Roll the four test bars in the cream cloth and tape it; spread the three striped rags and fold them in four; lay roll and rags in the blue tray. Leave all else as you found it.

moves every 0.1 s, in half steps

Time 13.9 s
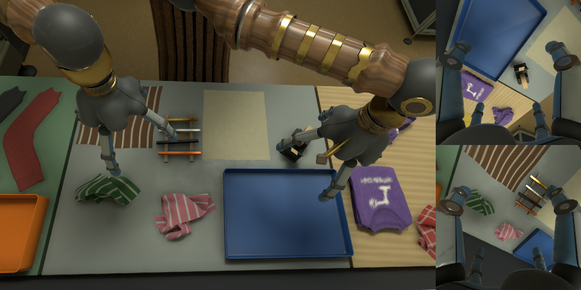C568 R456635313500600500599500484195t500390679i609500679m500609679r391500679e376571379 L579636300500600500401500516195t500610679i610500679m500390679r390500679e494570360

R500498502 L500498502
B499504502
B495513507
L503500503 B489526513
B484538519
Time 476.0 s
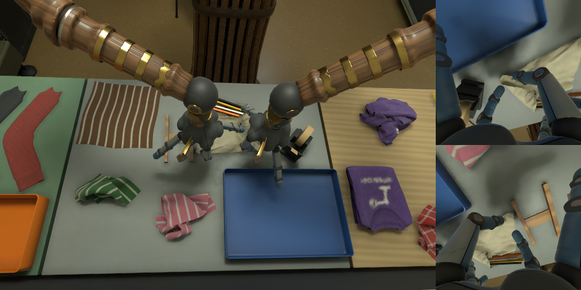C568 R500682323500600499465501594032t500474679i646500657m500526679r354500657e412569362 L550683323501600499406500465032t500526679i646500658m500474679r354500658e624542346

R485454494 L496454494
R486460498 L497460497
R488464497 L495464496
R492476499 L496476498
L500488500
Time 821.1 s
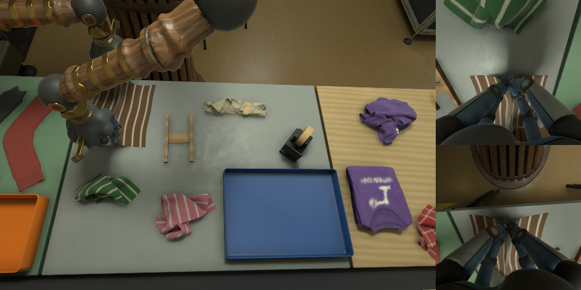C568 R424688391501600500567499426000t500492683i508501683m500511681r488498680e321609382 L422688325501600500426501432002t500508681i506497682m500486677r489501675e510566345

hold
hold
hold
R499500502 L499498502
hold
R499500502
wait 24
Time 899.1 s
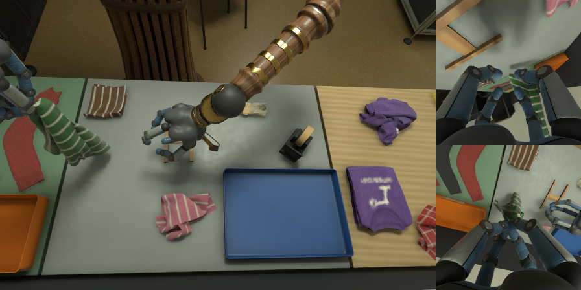C568 R408611312500600500590499457002t500490679i511500679m498512678r491501679e315521356 L467670320430570491530518406044t500532679i532500679m500468679r468500679e582581398

R500486504500476500500 L493494491516488518500
R500488504500478500500 L490494492519490517500
R500488506500478500500 L489492489522490516500
R500488506500476500500 L488490488524490516500
R500488504500476500500 L485488489523490518500
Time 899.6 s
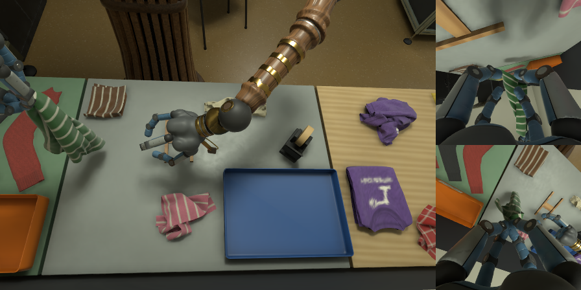C568 R409607313500600500598499481002t500490679i512500679m498512678r491501679e315520357 L464668316419558496535543417044t500531679i532500679m500468679r468500679e578591401

R500488504500476500500 L484490491522490516500e476526490
R500488506500478500500 L486490492520492515500e479520489
R500490506500480500500 L488492493518492514500e479520489
R498492504500484500500 L489494495515494511500
R498494504500490500500 L493492497510496508500
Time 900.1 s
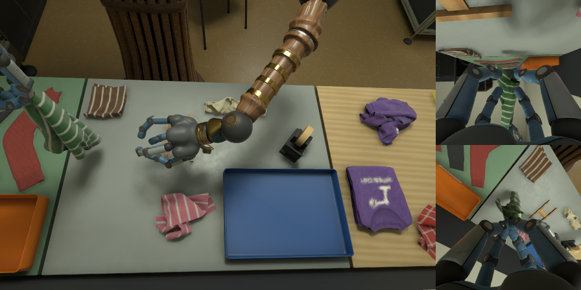C568 R409605313500600500600500499002t500490679i512500679m498512678r491501679e314520357 L461665314412548499534561428044t500531679i532500679m500468679r468500679e574596399

R498496504500494500500 L496496500505498504500
L497498501
hold
hold
hold
hold
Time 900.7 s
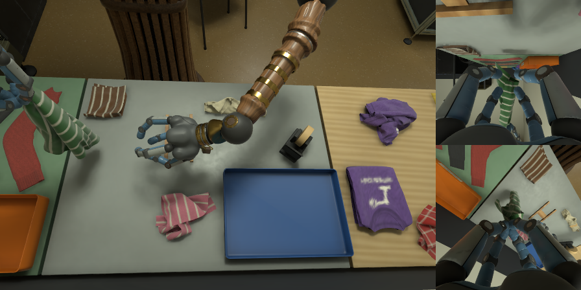C568 R409605314500600500600500501002t500490679i512500679m498512678r491501679e314520357 L461665314412547499534562429044t500531679i532500679m500468679r468500679e573597399

hold
hold
hold
hold
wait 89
R498500504498494499500 L499496502500502500500
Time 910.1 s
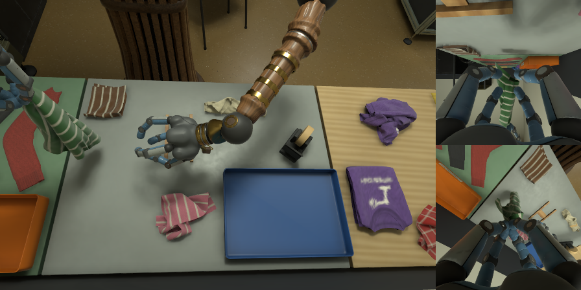C568 R409605314500600500600500501002t500490679i512500679m498512678r491501679e314520357 L461665314412547499534562429044t500531679i532500679m500468679r468500679e573597399

R500500506498486499500e503498499 L498494499
R499500508500480500500 L499492497500504500500
R499500508500476500500 L499490497500506500500
R498502510500472500500 L500488496500508500500
R498502510500470500500 L498486495500508500500
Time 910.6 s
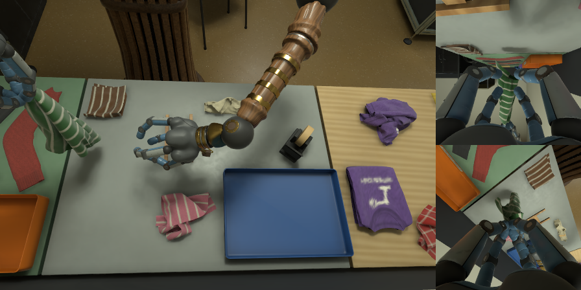C568 R409605315501600500597499523002t500490679i512500679m498512678r491501679e314520357 L461663312412547504530562428044t500531679i532500679m500468679r468500679e572596397

R498502510500466500500 L498486495500508500500
R497504512500464500500e501506498 L498484495500510500500
R499504513500464500500 L499484493500510500500
R499502513498464499500 L499484493500510500500
R497502512498464499500 L500484494500508500500
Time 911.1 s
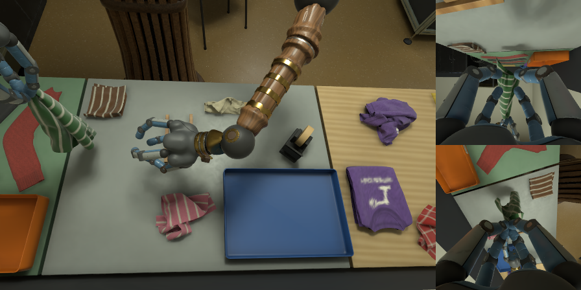C568 R409607318501600499584500554002t500490679i511500679m498512678r491500679e313522358 L461659310413547512523562425044t500532679i532500679m500468679r468500679e569594391

R498500510500464500500 L498482495498508499500
R500500511500464500500e503506497 L496484494498510499500
R499502513500464500500e503500499 L496484494500512500500
R499502513500464500500 L492480492500514500500e476482458
R499502513500464500500 L492480492500514500500
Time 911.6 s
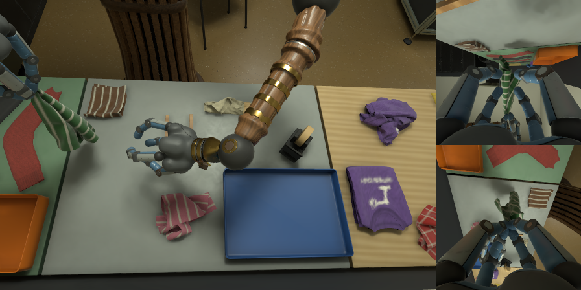C568 R409607320501600500560500580001t500490679i511500679m498512678r491500679e312523358 L460654308414547521515562423044t500531679i532500679m500468679r468500679e566591384

R502500512500464500500 L488478493498514499500
R501502513500464500500 L487480495498514499500
R501502513498462499500 L488478493500514500500
R499502513497462501500e501506498 L485478494500514500500
R500500511499464502500e503500497 L485480494498514499500
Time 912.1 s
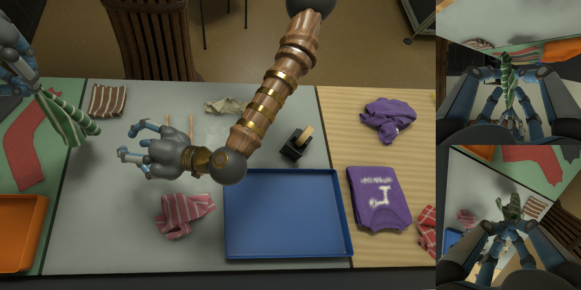C568 R410608323500600499529501596001t500490679i511500679m498512678r491500679e311525358 L457649306418547532505561421044t500531679i532500679m500468679r468500679e559586375

R502500510500466500500e503504497 L485482494497512501500
R502500510500468500500e501506498 L485482494500510500500
R500500511500468500500e501508498 L484482496500510500500
R498502510500468500500e501510498 L484484496500510500500
R501502509500468500500i467499475e501506498 L483484495500510500500
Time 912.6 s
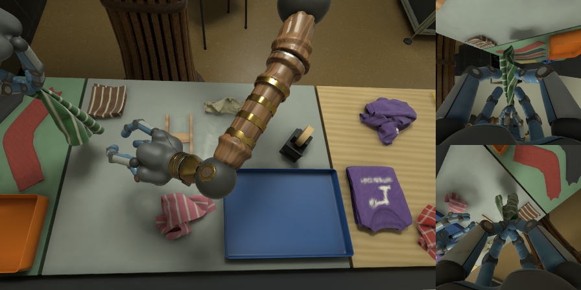C568 R410609325501600500498500600001t500491679i511501678m499511678r491500679e311525358 L453645304422547540497561421044t500531679i532500679m500468679r468500679e553583368

R501500509500468500500 L483484495503510499500
R501500509500468500500 L483484495503510499500
R499500508500468500500 L482484497500510500500
R500500506500470500500 L484486498500508500500
R501500507498474499500 L484488496500508500500
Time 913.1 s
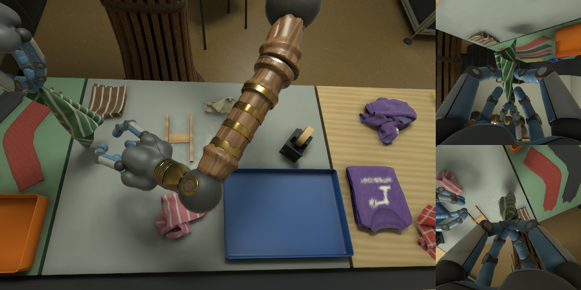C568 R410609326501600500469500595001t500491679i511501678m499511678r491500679e311526358 L449641303425547547490562422044t500531679i532500679m500468679r468500679e545580362

R501500507498478499500 L486490496500508500500e464484476
R500498506500484500500 L489492500e472488480
R500498504500488500500 L491492501500504500500e477494488
R501500503500492500500
hold
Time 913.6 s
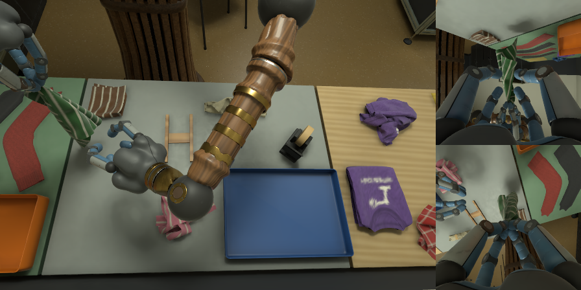C568 R410609327501600500457501590001t500491679i511501678m499511678r491500679e311527358 L446640302427547550487562423044t500531679i532500679m500468679r468500679e540578358

hold
hold
hold
hold
hold
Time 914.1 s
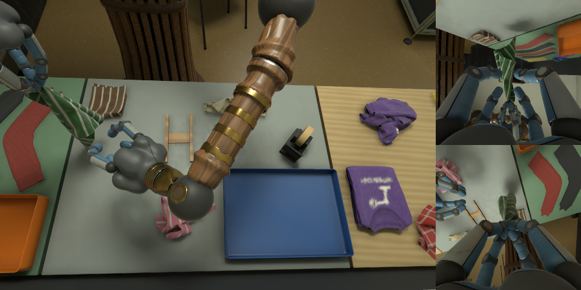C568 R410609327501600500457501590001t500491679i511501678m499511678r491500679e311527358 L446640302427547550487562423044t500531679i532500679m500468679r468500679e541578358

hold
hold
hold
hold
hold
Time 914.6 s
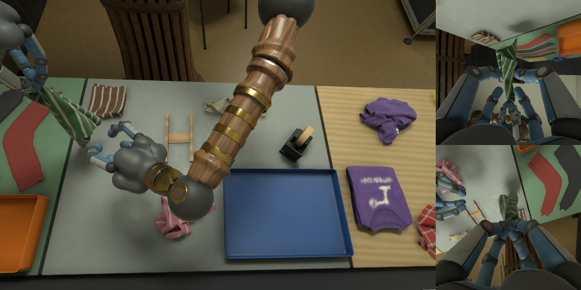C568 R410609327501600500457501590001t500491679i511501678m499511678r491500679e311527358 L447640302427547550487562423044t500531679i532500679m500468679r468500679e541578358

R500498504
L501498503
R501498503
hold
R501498503 L500498504
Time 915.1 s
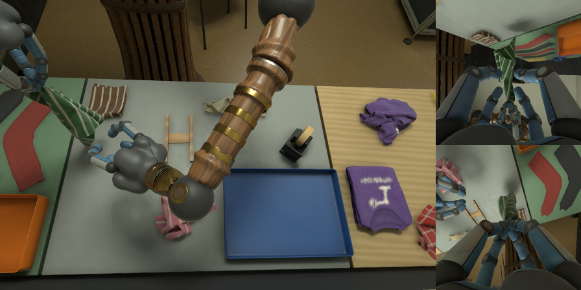C568 R410609327501600500457501590001t500491679i511501678m499511678r491500679e311527358 L447640302427547550487562423044t500531679i532500679m500468679r468500679e541578358

hold
hold
hold
hold
hold
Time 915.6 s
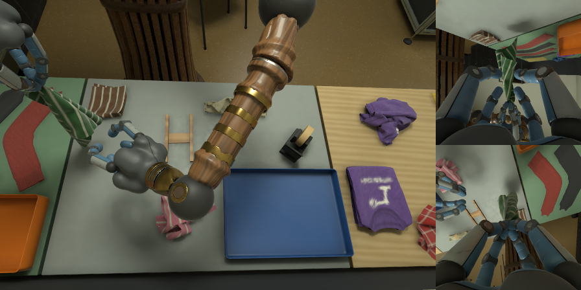C568 R410609327501600500457501590001t500491679i511501678m499511678r491500679e311527358 L447640302427547550487562423044t500531679i532500679m500468679r468500679e541578358

hold
hold
hold
hold
hold
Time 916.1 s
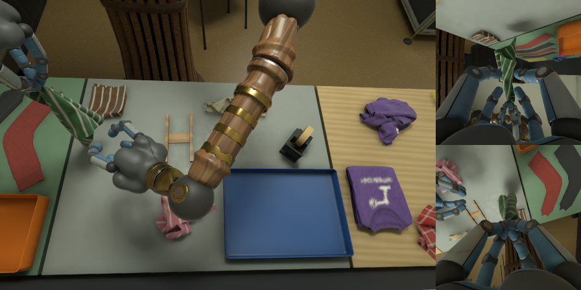C568 R410609327501600500457501590001t500491679i511501678m499511678r491500679e311527358 L447640302427547550487562423044t500531679i532500679m500468679r468500679e541578358

hold
hold
hold
hold
hold
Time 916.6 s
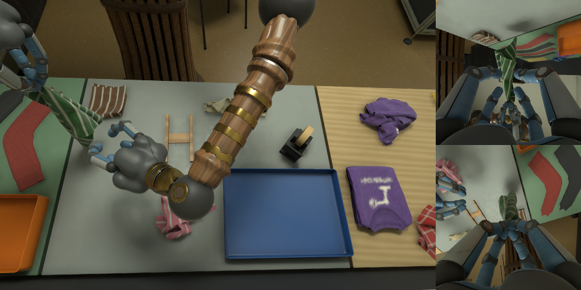C568 R410609327501600500457501590001t500491679i511501678m499511678r491500679e311527358 L447640302427547550487562423044t500531679i532500679m500468679r468500679e541578358

hold
hold
hold
hold
hold
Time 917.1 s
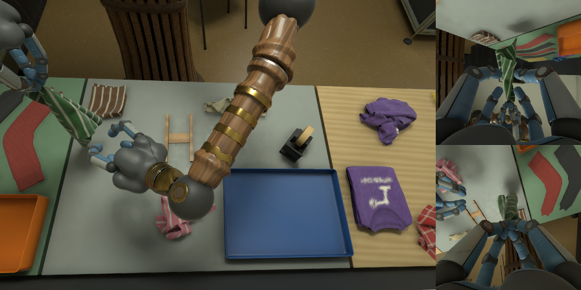C568 R410609327501600500457501590001t500491679i511501678m499511678r491500679e311527358 L447640302427547550487562423044t500531679i532500679m500468679r468500679e541578358

R499498502500506500500 L501500503500498500500
R499498502500514500500e505494498 L502500505500496500500
R501498503500520500500 L504500506498496499500
R502498501500522500500 L505500509498496499500
R500498500500526500500 L505502509500494500500
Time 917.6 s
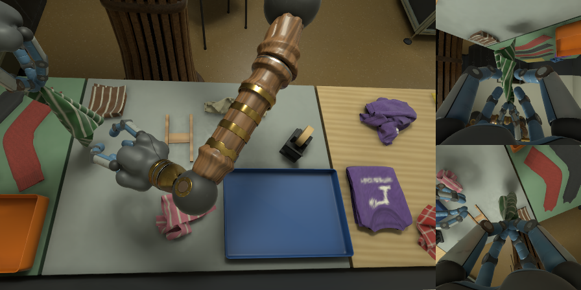C568 R411609327501600500470501595001t500491679i511501678m499511678r491500679e311526358 L447640303426548548489562422044t500531679i532500679m500468679r468500679e544579360

R500498500500530500500 L505504509500492500500
R500498500500532500500 L505504509499492502500
R500498500500532500500 L506504511499492502500
R498498499500534500500e503498497 L508504512500492500500
R498496499500536500500 L506502511500492500500
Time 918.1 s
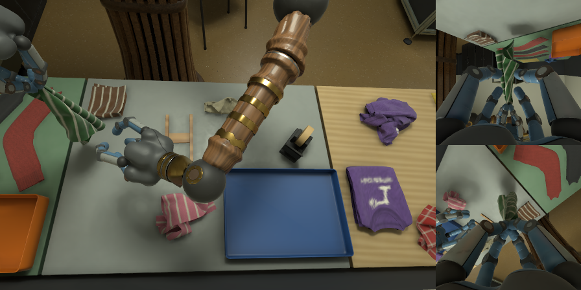C568 R410609326501600500503500600001t500491679i511501678m499511678r491500679e311526358 L449642305422547542495562422044t500531679i532500679m500468679r468500679e550581365

R500496500500536500500 L506504511498492499500
R500498500500534500500 L505506513498492499500
R499498497500532500500e505496498 L506504511499492502500
R499498497500532500500 L506504511499492502500
R500496500500534500500 L505504513500490500500
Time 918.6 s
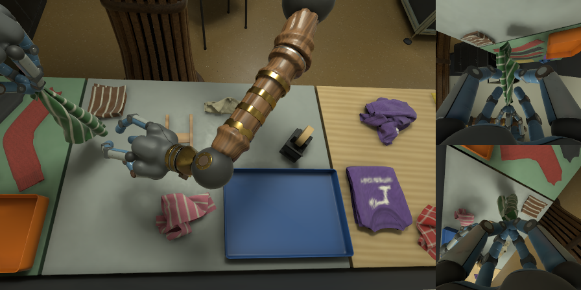C568 R410609325501600500532500595000t500491679i511500678m500511678r491501679e312525358 L450644307419547536501561421044t500531679i532500679m500468679r468500679e556584371

R500496500500534500500 L507504514500488500500e520504519
R500498500500534500500 L507506514500488500500
R500498500500536500500 L507504514500488500500
R500498500500536500500e503498497 L506504518499488502500
R499498497500536500500 L506506518499488502500
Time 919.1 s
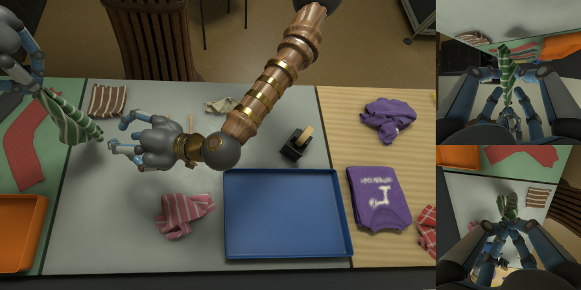C568 R411608324501600500564500577000t500491679i511500678m501511678r491501679e312524358 L452646310415547525510561421044t500531679i532500679m500468679r468500679e564586378

R499498497500536500500 L508506518500488500500
R498498499500536500500e505496498 L506506518500490500500
R498498499500534500500 L506504518501488503500
R499496497500534500500 L505506519501488503500
R499496497500536500500 L505506519500488500500
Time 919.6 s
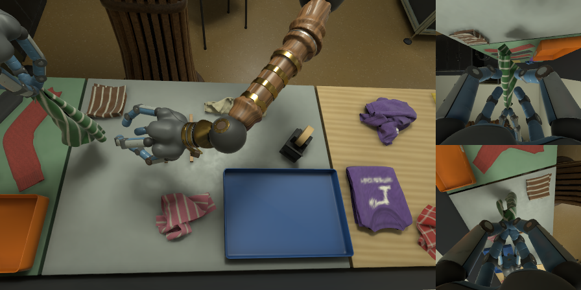C568 R411608323500600500586500551000t500491679i511500678m501511678r491501679e313523358 L454648314413546516518562423044t500532679i532500679m500468679r468500679e570589388

R499498497500536500500 L503504519500488500500e517502522
R499498497500536500500 L501504518500488500500
R498498499500536500500e505494498 L501504518500490500500
R498498499500536500500 L500504520500490500500
R498498499500536500500 L499502519499488502500
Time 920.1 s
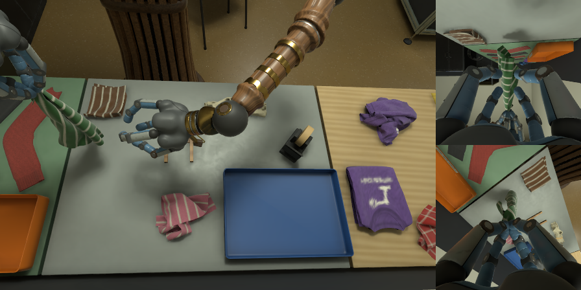C568 R411608322500600500598500518000t500491679i511500678m502511678r492502679e313521357 L455649318411546507526562426044t500531679i532500679m500468679r468500679e575590395

R498496499501534498500 L499502519499488502500
R498498499501534498500 L498504521500490500500
R499498497500536500500e506496496 L496504520502490501500
R499498497500536500500 L497504518502490501500
R499498497500536500500 L499504519500490500500
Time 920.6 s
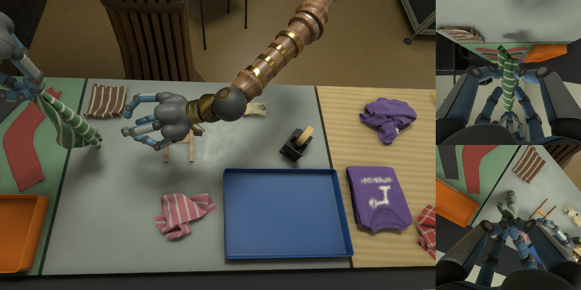C568 R411608321501600500599499484000t500491679i511500678m502511677r492502679e314521357 L454651323411545498533562429044t500531679i532500679m500468679r468500679e579592403

R498498499500536500500e505496498 L498502521500490500500
R498496499500536500500 L498502521500490500500
R499496497498534499500 L497500518499488502500e510498517
R499496497498534499500 L497502518502488501500
R498498499500536500500 L497502518500490500500
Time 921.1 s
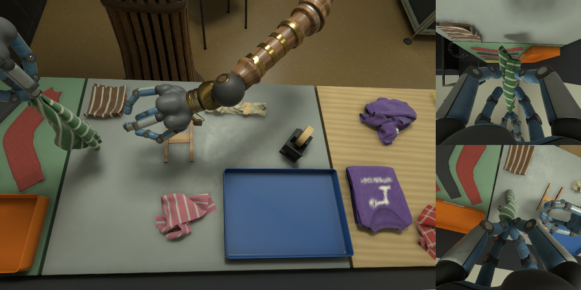C568 R411607319501600499588499452000t500491679i511499678m502511677r492502679e314519357 L454652327411545489540563434044t500531679i532500679m500468679r468500679e583591410

R498498499500536500500e505494498 L495502517500490500500
R498498499500534500500 L496500516500490500500
R500498500501534498500 L495500517499492502500
R499498502501534498500 L493500517499492502500
R497498501500534500500 L491500516500492500500
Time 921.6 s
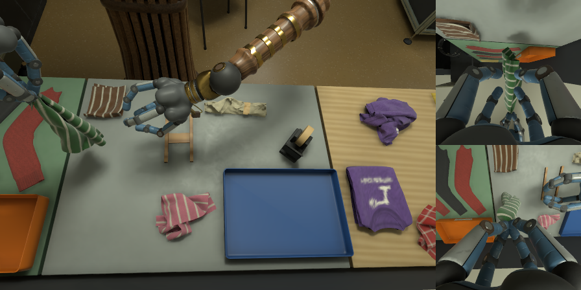C568 R411607319501600500567499426000t500491679i511499678m502510677r492502679e315518357 L453652331412544481545563437044t500531679i532500679m500468679r468500679e585591414

R498498499500534500500e505492498 L491500516500492500500
R498498499500534500500 L489502515500492500500
R498496499500536500500 L489500515499492502500
R497498501500536500500 L487500516499492502500
R497498501500534500500 L488498514500492500500
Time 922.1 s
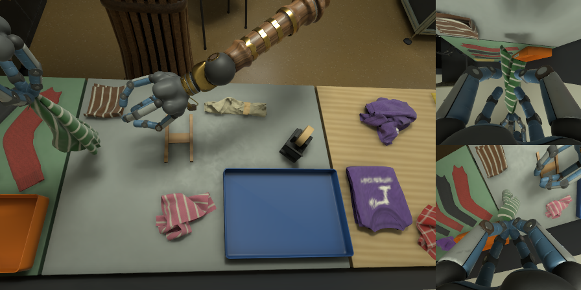C568 R411607318500600500542500409000t500491679i511499678m502510677r492502679e315516357 L450653334413543475549564440044t500531679i532500679m500468679r468500679e587588415

R498498499500532500500e505494498 L488498514500494500500
R498498499500530500500 L488500512500494500500
R499498502498528499500 L488500512500494500500
R499498502499524497500 L489498511500494500500
R497498501501518498500 L492498510
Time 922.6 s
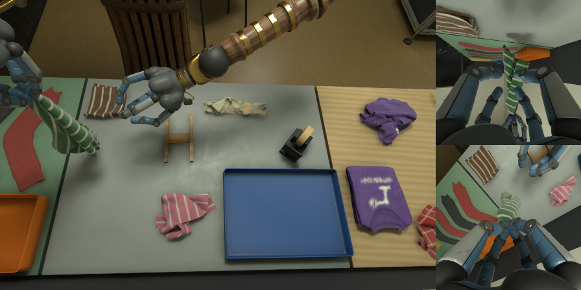C568 R411607318501600499514499401000t500491679i511499678m502510677r492502679e316515357 L448653336415543469552564444044t500531679i532500679m500468679r468500679e588580408

R497498501500514500500 L492498508500498500500
hold
R498498504500502500500
hold
hold
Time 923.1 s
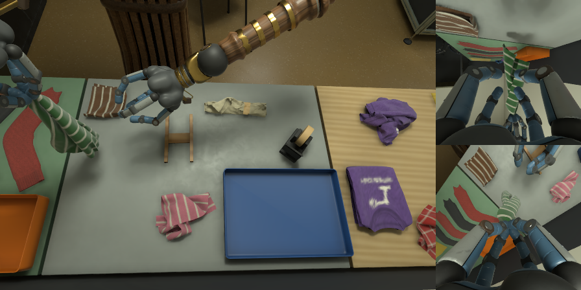C568 R411607318501600500509500400000t500491679i511499678m502510677r492502679e316515357 L447653337415543469553564444044t500531679i532500679m500468679r468500679e588577406

hold
hold
hold
R499498502
hold
hold
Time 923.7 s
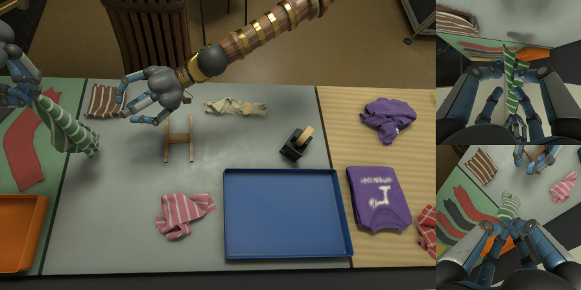C568 R411607318501600500509500400000t500491679i511499678m502510677r492502679e316515357 L447653337415543469553564444044t500531679i532500679m500468679r468500679e588577406

hold
hold
hold
hold
hold
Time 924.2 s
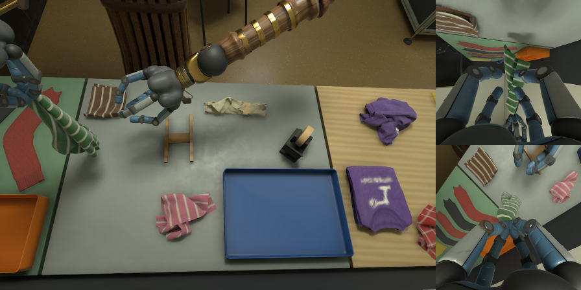C568 R411607318501600500509500400000t500491679i511499678m502510677r492502679e316515357 L447653337415543469553564444044t500531679i532500679m500468679r468500679e588577406

R497498503 L495500502
hold
hold
hold
hold
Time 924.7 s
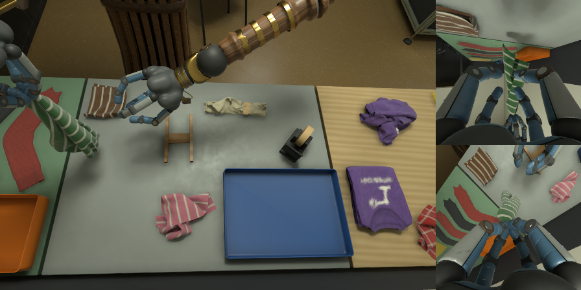C568 R411607318501600500509500400000t500491679i511499678m502510677r492502679e315515357 L447653337415543469553564444044t500531679i532500679m500468679r468500679e588577405

hold
hold
hold
hold
hold
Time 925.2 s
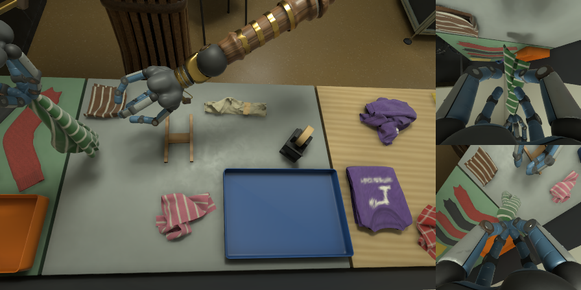C568 R411607318501600500509500400000t500491679i511499678m502510677r492502679e316515357 L447653337415543469553564444044t500531679i532500679m500468679r468500679e588577405

hold
hold
hold
L491500507500492500500t500495500i495500500m500505500r505500500e489450443
L487502510499484502500e472402391
R496500500 L487504505498478499500t500495500i495500500m500505500r505500500e458408387
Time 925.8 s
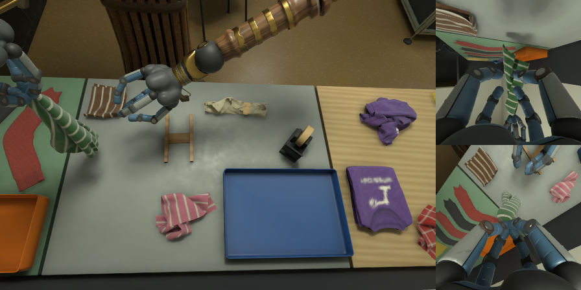C568 R411607318501600500509500400000t500491679i511499678m502510677r492502679e316515357 L446653337416542466555564446039t500529679i530500679m500470679r470500679e585566394

L482502508499476502500t500498499i496500498m500504498r504500498e454448414
L481506509500472500500t500491495i486500493m500514493r514500493e454480433
L478506510498468499500t500498499i497500499m500503499r503500499
L476508510498466499500t500493497i490500496m500510496r510500496
L477508508499466502500t500489494i484500491m500516491r516500491
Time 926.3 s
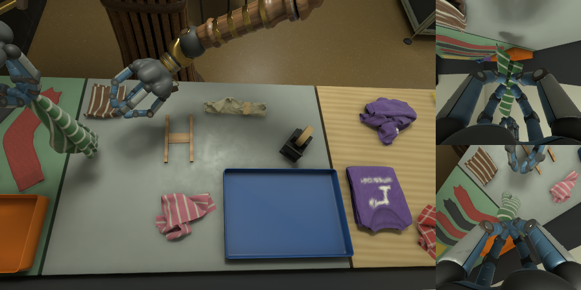C568 R410607318501600500509500400000t500491679i511499678m502510677r492502679e315515357 L441655338429541443567564463021t500521676i519500676m500480676r481500676e574563377

L477508508499466502500t500485492i479500487m500521487r521500487
L475508507500468500500t500508505i511500506m500489506r489500506
L473508502498470499500
L473508497497472501500
L471508492497472501500m500494503
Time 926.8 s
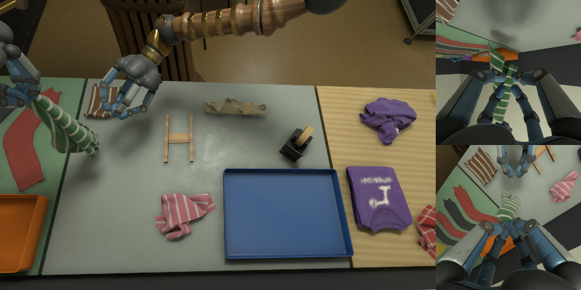C568 R410607317501600500509500400000t500491679i511499678m502510677r492502679e315515357 L436658338447540425574564482027t500524678i523500678m500477678r478500678e564581376

L469508487497470501500
L470508483497470501500
L471508481497472501500
L474508480497474501500
L475508481497476501500
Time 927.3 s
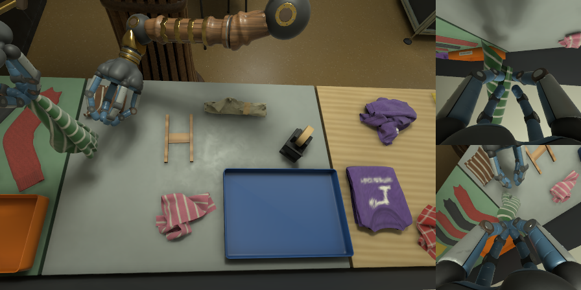C568 R410607317501600500509500400000t500491679i511499678m502510677r492502679e315515357 L429660332468539414576565500029t500524679i524500678m500475679r476500678e549601377

L480504485497482501500
R501498503 L485502489497486501500
L492500494
L498500499
hold
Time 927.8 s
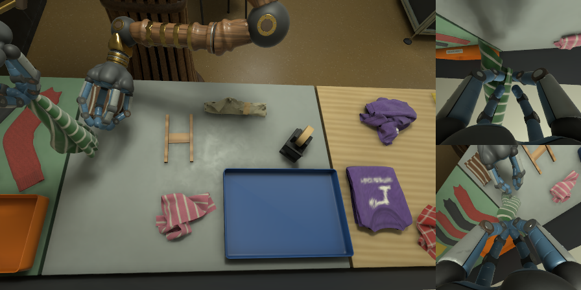C568 R410607317501600500509500400000t500491679i511499678m502510677r492502679e315515357 L426661329477537410576565507029t500524679i524500678m500475679r476500678e541608379

hold
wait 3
L503498503
hold
hold
hold
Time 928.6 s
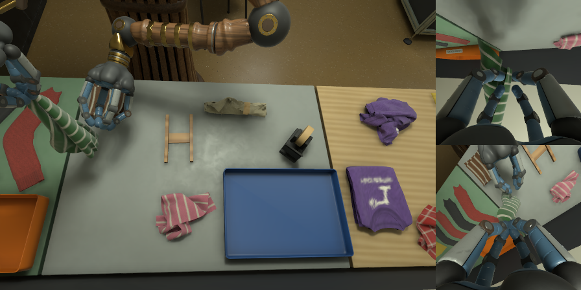C568 R410607317501600500509500400000t500491679i511499678m502510677r492502679e315515357 L426661329476537410575565507029t500524679i524500678m500475679r476500678e542608379

L499502493
L495504485
L492508477
L492510473
L492510473
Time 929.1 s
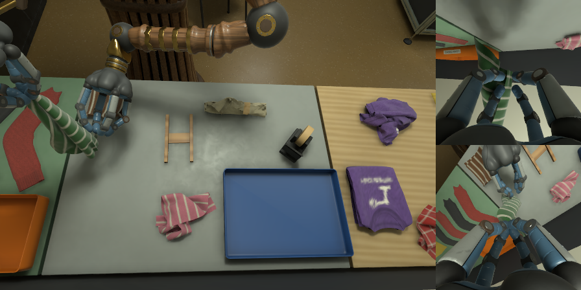C568 R410607317501600500509500400000t500491679i511499678m502510677r492502679e315515357 L425663324477537410575565507029t500524679i524500678m500475679r476500678e540608378

L491510470
L490510472
L491510475
L494508478
L495504485
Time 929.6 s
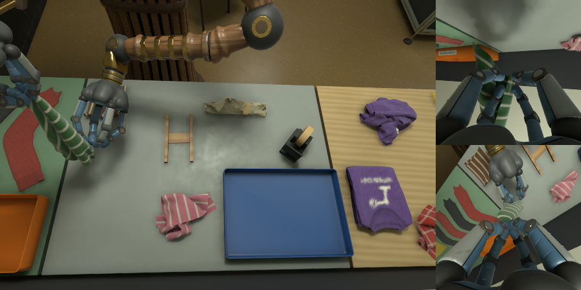C568 R410607317501600500509500400000t500491679i511499678m502510677r492502679e315515357 L422666317477537410575565507029t500524679i524500678m500475679r476500678e537608376

L498502495
hold
hold
hold
Lt500498500i499500500m500502500r501500500
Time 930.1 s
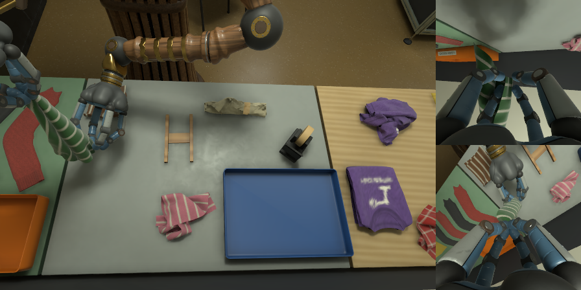C568 R410607317501600500509500400000t500491679i511499678m502510677r492502679e315515357 L422667315476537410575565507029t500524679i524500678m500475679r476500678e537608376

Lt500495500i496500500m500505500r504500500
Lt500495500
Lt500495500i496500500m500505500r504500500
Lt500495500i496500500m500505500r504500500
Lt500495500i496500500m500505500r504500500
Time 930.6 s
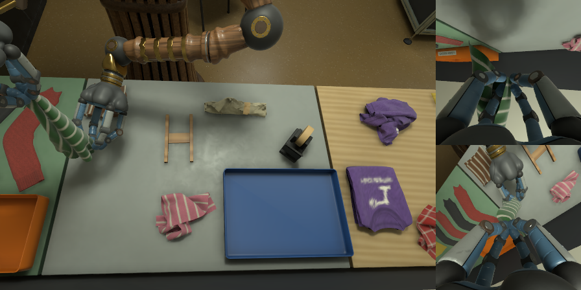C568 R410607317501600500509500400000t500491679i511499678m502510677r492502679e315515357 L422667315476537410575565507016t500517679i520500679m500481679r480500679e537608376

Lt500495500i495500500m500506500r505500500
Lt500495500i495500500m500506500r505500500
Lt500495500i495500500m500506500r505500500
Lt500495500i495500500m500506499r505500500
Lt500494499i494500499m500507499r506499499
